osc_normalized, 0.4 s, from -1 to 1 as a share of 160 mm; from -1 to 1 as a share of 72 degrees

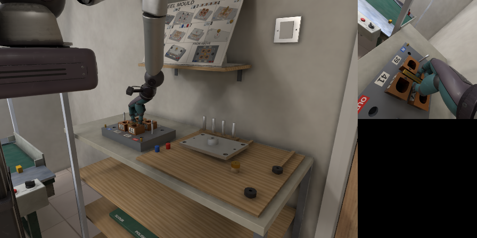R 427 325 71, 4 1 -100, -19 98 1, 6, tips 15 34 124, 15 66 125, 7 45 62, -10 43 56, -22 42 50. Base. Camera -9 -557 380, 58 76 -29, 80 -60 -1

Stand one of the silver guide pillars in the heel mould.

[-0.003, -0.001, -0.005, 0.000, 0.000, 0.000, 0.77, 0.000, -0.025, -0.001, -0.001, -0.004, 0.001, 0.000, -0.012, 0.054, 0.002, -0.009, 0.039, -0.005, -0.009, 0.023, 0.000, 0.000, 0.000]
